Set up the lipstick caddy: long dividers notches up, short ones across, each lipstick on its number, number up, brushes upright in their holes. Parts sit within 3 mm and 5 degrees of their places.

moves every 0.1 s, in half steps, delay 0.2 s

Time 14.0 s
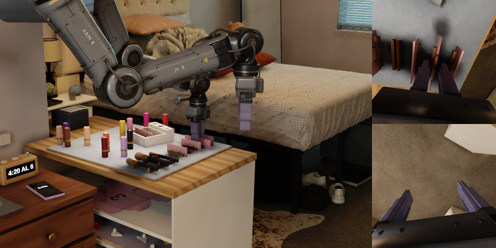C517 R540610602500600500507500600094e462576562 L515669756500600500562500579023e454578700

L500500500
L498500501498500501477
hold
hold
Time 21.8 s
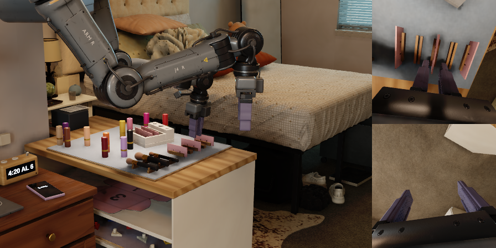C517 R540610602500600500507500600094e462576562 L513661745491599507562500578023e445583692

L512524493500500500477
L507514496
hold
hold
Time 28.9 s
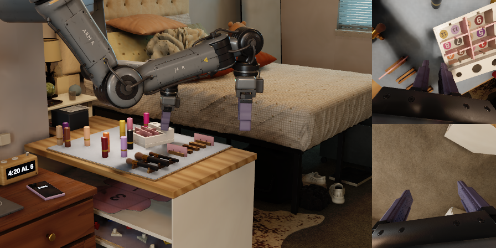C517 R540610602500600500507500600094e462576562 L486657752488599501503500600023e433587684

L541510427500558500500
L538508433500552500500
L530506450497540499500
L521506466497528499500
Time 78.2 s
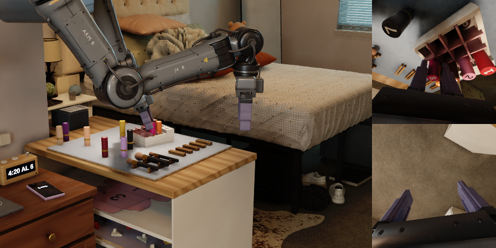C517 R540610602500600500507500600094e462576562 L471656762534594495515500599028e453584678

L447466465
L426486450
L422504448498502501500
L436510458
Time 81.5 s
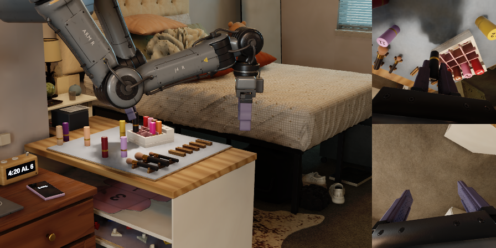C517 R540610602500600500507500600094e462576562 L458642758534594494516500599021e460582675

L536482541
L523502526
L510508512
hold
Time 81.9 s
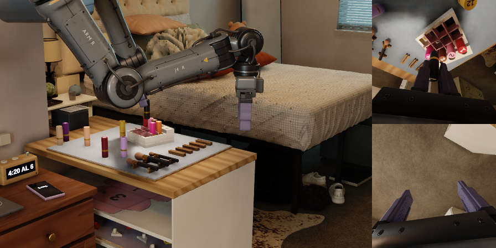C517 R540610602500600500507500600094e462576562 L466637767533594494516500599021e459582682

hold
hold
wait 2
L500518500
L499538498
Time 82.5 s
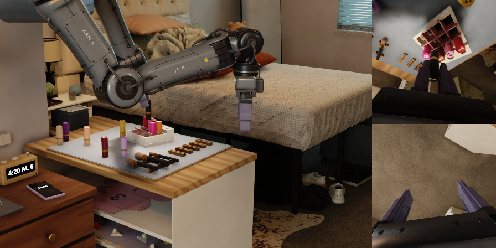C517 R540610602500600500507500600094e462576562 L467637768533594495516500599021e459582683

L497546499
L498548501
L500544500
L500538500
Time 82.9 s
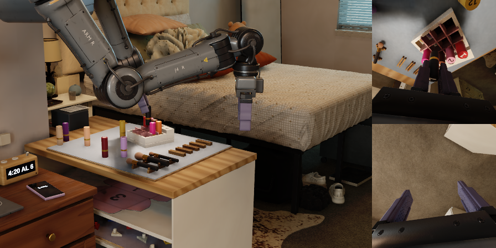C517 R540610602500600500507500600094e462576562 L466646768533594494516500599021e455583683

L500536500
L500532500
L500526500
L500518500500498500510
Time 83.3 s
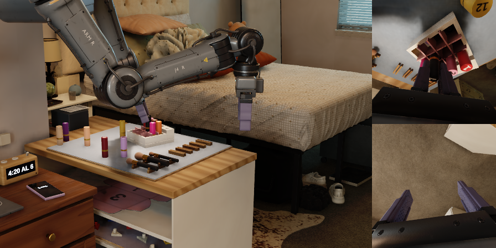C517 R540610602500600500507500600094e462576562 L467654768533594495516500599021e452584684

L500508500500498500507
hold
hold
hold
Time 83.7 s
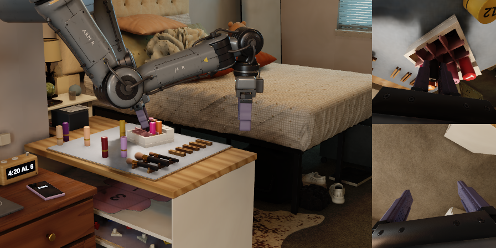C517 R540610602500600500507500600094e462576562 L467658768533594495515500599021e451584684

hold
hold
hold
hold
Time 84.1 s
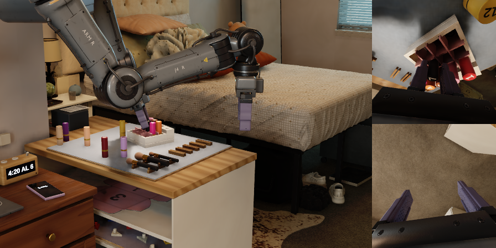C517 R540610602500600500507500600094e462576562 L466657768533594495515500599028e451584684

hold
L500482500
L496464500500500500509
L476456499499496503500
L447458495499492506500
L415476492499488510500
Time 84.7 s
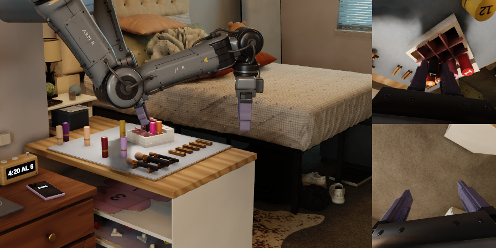C517 R540610602500600500507500600094e462576562 L466652768533594495515500599028e453584683

L396496492499482513500
L386506492497480514500
L386506492497480514500
L386506492500480514500
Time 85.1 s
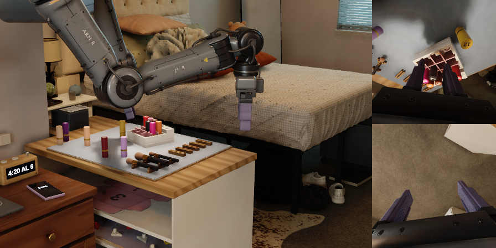C517 R540610602500600500507500600094e462576562 L446648766526596498503501600037e448585681

L387506489500482514500
L387506489499482513500
L386504492499480513500
L386504492498480515500
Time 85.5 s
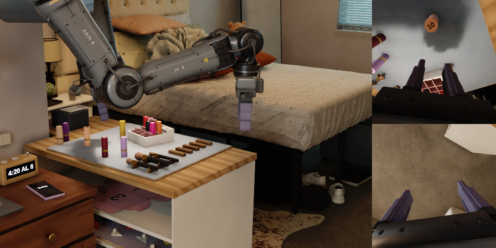C517 R540610602500600500507500600094e462576562 L421650764516599500489502599037e439587680

L388506491498482515500
L394506489499482513500
L405504492500484512500
L427502494501488509500
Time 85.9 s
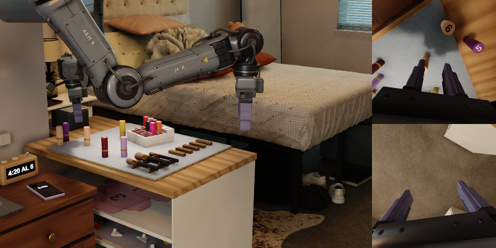C517 R540610602500600500507500600094e462576562 L396651762506600500474501597037e427587681

L450502496499492506500
L476502499499496503500
L493500500
hold
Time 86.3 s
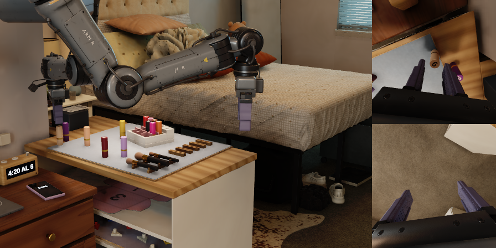C517 R540610602500600500507500600094e462576562 L381651761500600500466500594037e421587682

hold
L502518499
L502538499498498501500
L501542497
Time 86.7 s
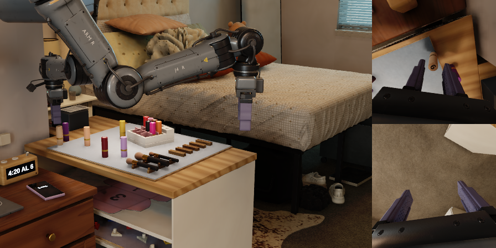C517 R540610602500600500507500600094e462576562 L381652761500600500466500594037e421587681

L500534500500500500477
L500520500
hold
hold
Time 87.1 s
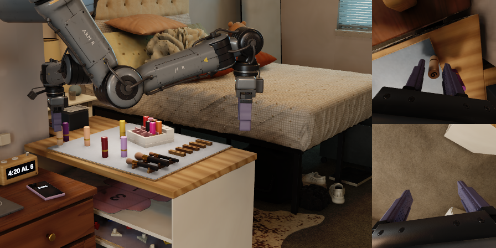C517 R540610602500600500507500600094e462576562 L381660760500600499465501594037e418586681

hold
hold
hold
hold
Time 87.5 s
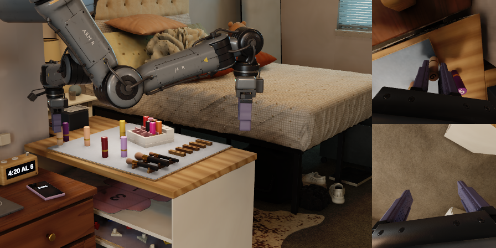C517 R540610602500600500507500600094e462576562 L381660761500600499465500594022e418586681

L501496502500500500492
L501480502
L503460501
L513434501
L531416504
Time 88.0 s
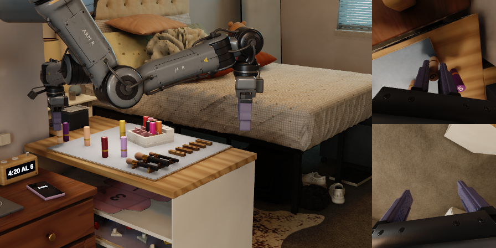C517 R540610602500600500507500600094e462576562 L382656761500600500465500594021e420587681

L559418510500506500500
L582434514500514500500
L602460516498520501500
L612482519500524500500
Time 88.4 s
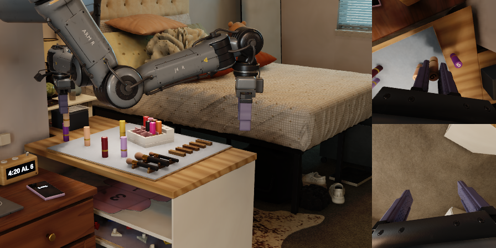C517 R540610602500600500507500600094e462576562 L393639763499600500470500595021e428587680

L614496520499524498500
L613500518499522498500
L615500517500522500500
L616500519502522499500
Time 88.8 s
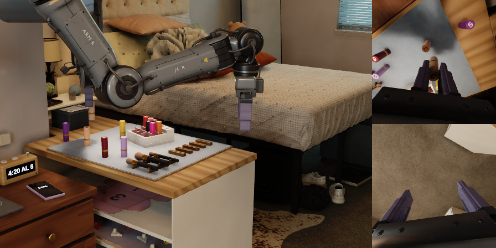C517 R540610602500600500507500600094e462576562 L418636767499600500487500599021e432587679

L614500520501520497500
L614500520499520498500
L609500519500520500500
L598500516502518499500
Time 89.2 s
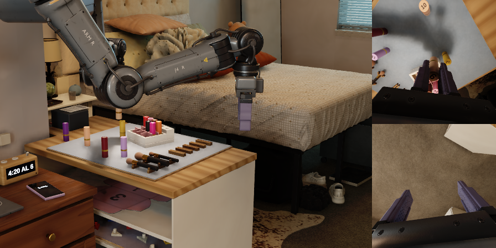C517 R540610602500600500507500600094e462576562 L444637771499600500503500600021e435587683

L576500511501514497500
L552500507499510498500
L525500506
L506500501
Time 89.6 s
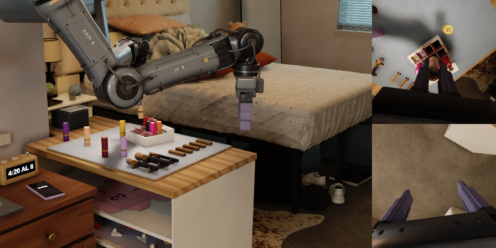C517 R540610602500600500507500600094e462576562 L461637774499600500515500599021e438586688

hold
hold
L500518500
L500536500
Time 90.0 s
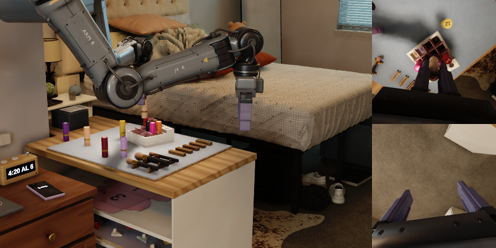C517 R540610602500600500507500600094e462576562 L462637774500600500515500599021e438585688

L497546499
L498546501
L500544500
L500540500
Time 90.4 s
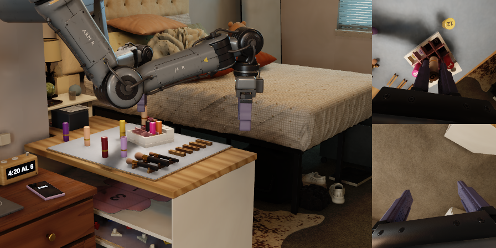C517 R540610602500600500507500600094e462576562 L462646774500600499515501599021e435586689

L500536500
L500532500
L499526498
L500518500500500500510
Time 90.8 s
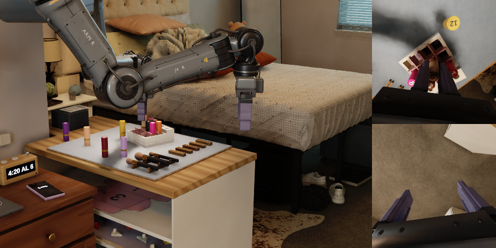C517 R540610602500600500507500600094e462576562 L462654774500600500515500599021e433585691

L500508500500500500507
hold
hold
hold
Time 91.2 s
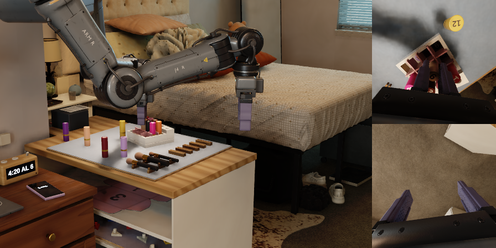C517 R540610602500600500507500600094e462576562 L462656774500600500515500599028e432585691

hold
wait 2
L500482500
L497462499500498500509
L478458502502490499500
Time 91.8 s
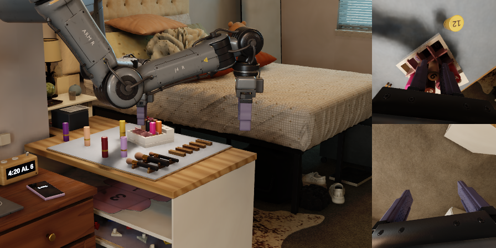C517 R540610602500600500507500600094e462576562 L462656774499600500515501599028e432585691

L454466503504478495500
L428482505506460491500
L409496506507444489500
L398502507509436487500
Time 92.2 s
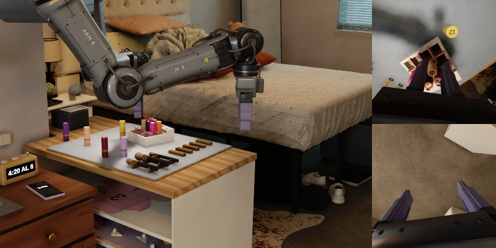C517 R540610602500600500507500600094e462576562 L455648774502600502502498600037e433586685

L392502509511434488500
L388502509511434488500
L386502511510434486500
L386502511509436487500
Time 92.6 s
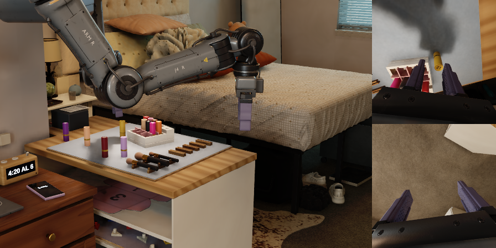C517 R540610602500600500507500600094e462576562 L432648776509599512455493589037e435587680

L386502511510436489500
L385502509510434489500e515494528
L389502508509436487500e514492536
L411502509510442489500
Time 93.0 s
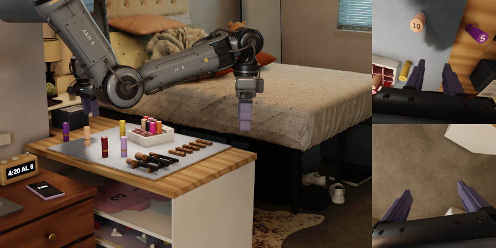C517 R540610602500600500507500600094e462576562 L406649778510597524417494556037e439586684

L432504508507450493500
L453514504504472495500
L469522503
L483516503
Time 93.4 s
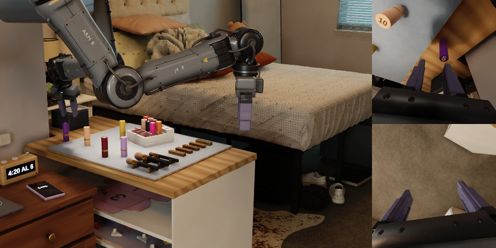C517 R540610602500600500507500600094e462576562 L388650779506594533402500518037e439585690

hold
hold
L502500499500498500500
hold
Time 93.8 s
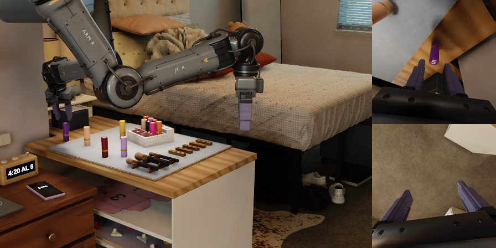C517 R540610602500600500507500600094e462576562 L385652780506594534401500517037e438585692

L500502500
L500514500
L500526500
L500534500
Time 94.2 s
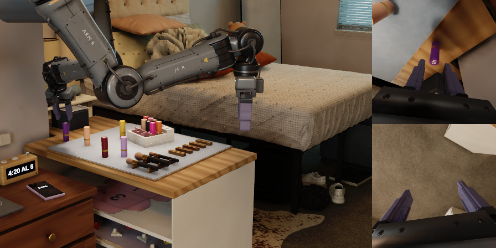C517 R540610602500600500507500600094e462576562 L385653780506594534401500516037e437585692

L500538500
L499534498
L499526498500500500476
L500514500
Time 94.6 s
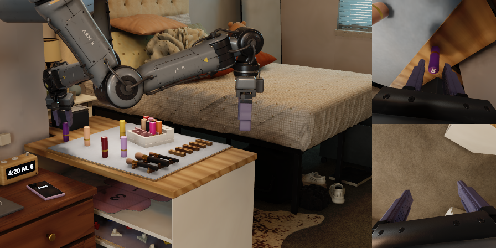C517 R540610602500600500507500600094e462576562 L385661780506594534401500516037e435585692

hold
hold
hold
hold
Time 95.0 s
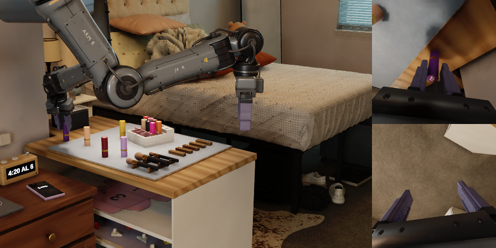C517 R540610602500600500507500600094e462576562 L385663780506594534401500516022e435585693

L500498500
L503484501
L509466499
L529454501500502500500
L546450502500508500500
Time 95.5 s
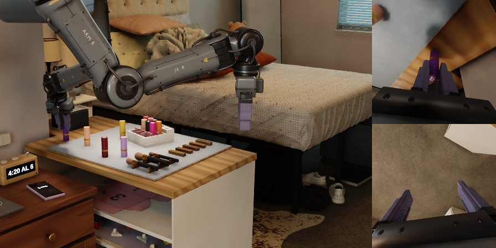C517 R540610602500600500507500600094e462576562 L385661779506594534401500516021e437585692

L556458502500530500500
L558470501500552500500
L572472502500562500500
L594468502500564500500
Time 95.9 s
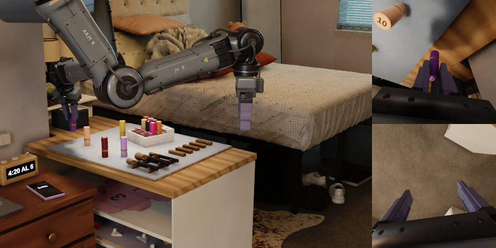C517 R540610602500600500507500600094e462576562 L396651780510594532405500532021e441585689

L603466501500564500500
L604466500499564498500
L603466501499562498500
L603466501499562498500
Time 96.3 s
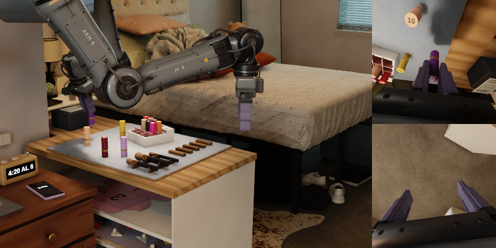C517 R540610602500600500507500600094e462576562 L416644780524594524431499573021e447584689

L602466500499562498500
L599466499500562500500
L586472498502562499500
L569482497499560498500
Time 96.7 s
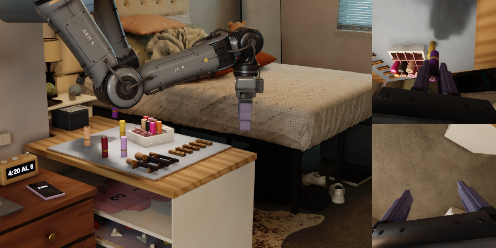C517 R540610602500600500507500600094e462576562 L439637780532594509472500596021e453581693

L558492499499546498500
L552502500500528500500
L538518500500512500500
L520528502
